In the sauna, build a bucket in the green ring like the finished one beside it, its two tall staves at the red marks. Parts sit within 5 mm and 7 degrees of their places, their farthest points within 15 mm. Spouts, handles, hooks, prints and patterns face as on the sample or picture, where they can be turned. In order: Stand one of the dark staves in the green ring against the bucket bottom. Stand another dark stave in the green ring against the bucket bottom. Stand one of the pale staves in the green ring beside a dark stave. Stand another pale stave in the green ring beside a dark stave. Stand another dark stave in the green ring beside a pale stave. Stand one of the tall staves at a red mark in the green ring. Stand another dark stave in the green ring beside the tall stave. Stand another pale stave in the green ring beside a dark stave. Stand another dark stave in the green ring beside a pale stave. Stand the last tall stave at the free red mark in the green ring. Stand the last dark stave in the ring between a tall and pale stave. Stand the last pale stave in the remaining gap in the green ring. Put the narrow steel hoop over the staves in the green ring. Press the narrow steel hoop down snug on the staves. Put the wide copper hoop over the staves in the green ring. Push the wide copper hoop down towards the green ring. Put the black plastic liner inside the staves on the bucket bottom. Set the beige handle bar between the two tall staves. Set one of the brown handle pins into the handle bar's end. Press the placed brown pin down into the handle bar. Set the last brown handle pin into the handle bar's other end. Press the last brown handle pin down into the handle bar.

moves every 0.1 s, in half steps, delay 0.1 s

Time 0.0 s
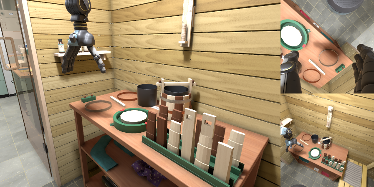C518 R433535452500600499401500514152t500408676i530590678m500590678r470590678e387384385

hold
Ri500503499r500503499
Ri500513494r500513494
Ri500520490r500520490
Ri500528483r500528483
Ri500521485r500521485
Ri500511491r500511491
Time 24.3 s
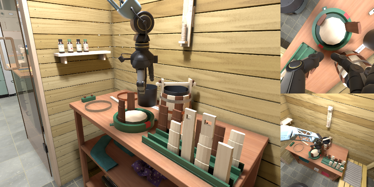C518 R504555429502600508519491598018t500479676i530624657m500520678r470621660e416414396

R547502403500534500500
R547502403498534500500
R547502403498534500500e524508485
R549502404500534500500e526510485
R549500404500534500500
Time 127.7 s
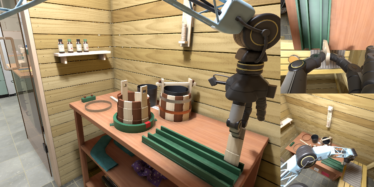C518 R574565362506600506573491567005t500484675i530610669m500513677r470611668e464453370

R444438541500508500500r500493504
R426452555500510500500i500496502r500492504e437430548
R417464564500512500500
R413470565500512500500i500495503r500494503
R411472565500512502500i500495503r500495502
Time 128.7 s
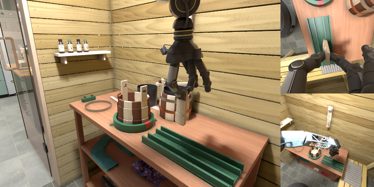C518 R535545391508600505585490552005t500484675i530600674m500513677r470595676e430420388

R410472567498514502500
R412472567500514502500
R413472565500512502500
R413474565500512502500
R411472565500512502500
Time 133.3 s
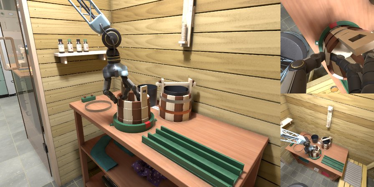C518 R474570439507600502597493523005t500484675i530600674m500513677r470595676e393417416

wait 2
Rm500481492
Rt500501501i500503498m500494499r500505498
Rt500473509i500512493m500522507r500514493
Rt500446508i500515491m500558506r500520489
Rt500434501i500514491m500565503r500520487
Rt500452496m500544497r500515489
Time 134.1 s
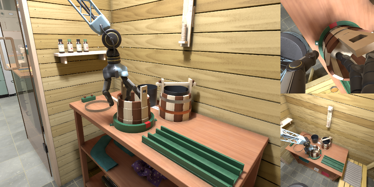C518 R474570439507600502597493523074t500452685i530613667m500549686r470611668e393417416

Rt500467491i500506495m500529492r500510492
Rt500485495i500509492r500506495
Rt500491496i500507494m500511496r500503497
R500496500m500501499
R500478500t500501498m500495500
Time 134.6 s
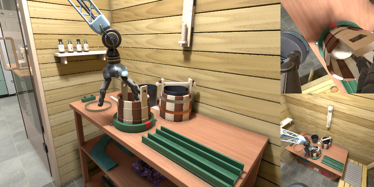C518 R474570439507600502597493523152t500411677i530624658m500589678r470623658e393417416

R500456498t500505499m500491500
R498430498t500508499m500490499
R498416500t500510499m500490499
R500408502t500509500m500490500
R495410505500494502500t500508500m500490500
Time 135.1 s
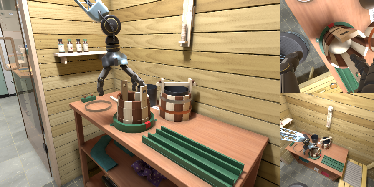C518 R474555439507600503597493523131t500421676i530625657m500575678r470621660e388410410

R484418518500480502500t500507500m500490500
R468432532498462502500t500507499m500489500
R449476552498444502500t500507499m500489500e479486487
R437520564497430504500t500508499m500489500
R432550570496424503500t500508500m500488500
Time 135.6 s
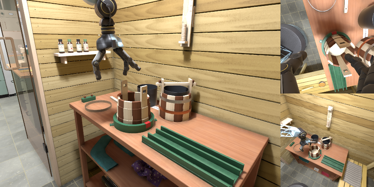C518 R466540447505600504585494552104t500431676i530625657m500559678r470621660e380402402

R435554568496424501500t500509500m500488498
R433556568498426502500t500509500m500488493
R435556568498426502500t500509500m500489488
R437558566498428502500t500509500m500490485
R439560563498432502500t500509500m500490489
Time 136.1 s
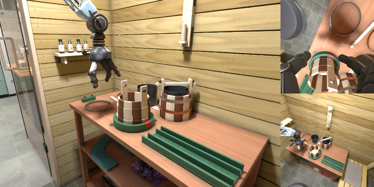C518 R449555464501600501533498594073t500443676i530625657m500539668r470621660e382407408

R447568553500442502500t500510496m500490494
R458574543500454500500t500511491m500490498
R472580529500468500500t500511486m500490499e512542544
R482582518500480500500t500510486m500495500
R491582509t500510490m500495500
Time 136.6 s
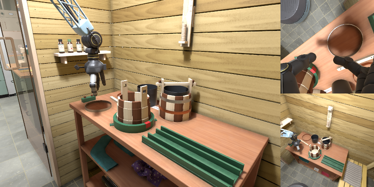C518 R438573476500600500491500600041t500460665i530625657m500524660r470621660e385416418

R498576502502498500500t500508495m500496500
R500566500t500507499
R500552500t500506500
R500528500t500506501
R500510500t500506500
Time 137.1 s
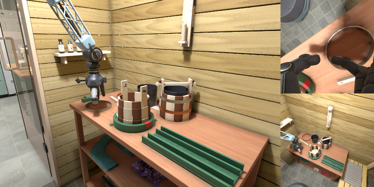C518 R437591477500600500488500599025t500471658i530625657m500520660r470621660e391427427

Rt500505500
Rt500501500
R500502498t500501499i500498501m500496499r500502498
R500514498t500502500i500500499m500500501r500503497
R498528498t500502499i500499500m500497499r500503497
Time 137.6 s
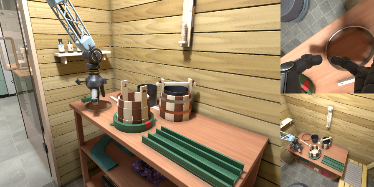C518 R437591476500600500488500599019t500476658i530623658m500518659r470621660e391427427

R498538498t500502500i500502499m500502500r500505496
R498538498i500501500m500501500
R498534500m500502501
R498530502r500501499
R500522502
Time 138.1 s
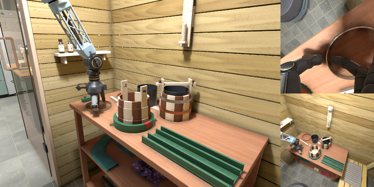C518 R436600476500600500488500599018t500478658i530625657m500519660r470625657e394433431

R500514500
R500508498
hold
hold
Rt500503500m500497500
Rt500505500m500495500
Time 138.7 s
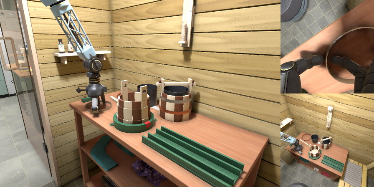C518 R436603476500600500488500599018t500478658i530625657m500519660r470625657e395435432

hold
Rt500504500m500495500
Rt500503500m500495500
Rt500503500m500495500
Rt500504500m500495500
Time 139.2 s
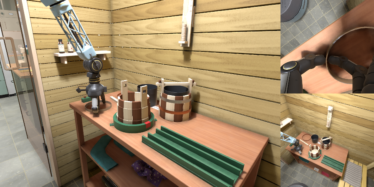C518 R437603476500600500488500599005t500483658i530625657m500512660r470625657e395435432

Rt500504500m500495500
Rt500504500
Rt500501499m500497498
Rt500506496i500497503m500489493r500496504
Rt500510493i500493506m500482487r500493506
Rt500512492i500491507m500480486r500493506
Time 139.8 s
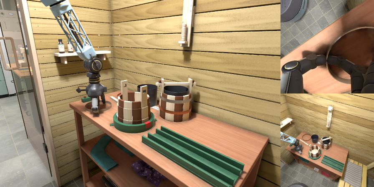C518 R436603476500600500488500599000t500487657i530623658m500507659r470623659e395435432

Rt500512493i500490508m500480487r500492506
R500490498498500500500i500492506r500492506
R500476498i500493505r500492506
R500456500t500512493r500492505
R500438500i500496503r500492505
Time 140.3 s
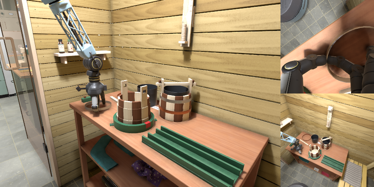C518 R437600476500600500488500599000t500487657i530610669m500507659r470611668e395433431

R500430500i500495503r500493504
R498428500i500497502r500492504e471458474
R498430500e473460474
R500428500i500499501r500494503e476460471
R500430500i500499500r500494503e478462469
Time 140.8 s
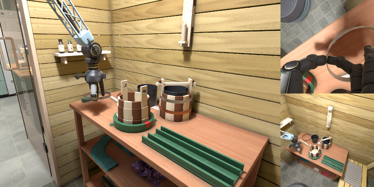C518 R436582476500600500488500599000t500487657i530606671m500507659r470600674e388423424

R500430500i500500499
R500430500i500502499
R500428500
R502428498
R505428495500502500500
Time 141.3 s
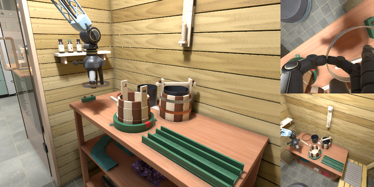C518 R436564476500600500488500599000t500488657i530605672m500507659r470595676e383413416

R514428486500508500500
R523428475500516500500
R540436459500524500500
R556452443500534500500
R568470430500542502500
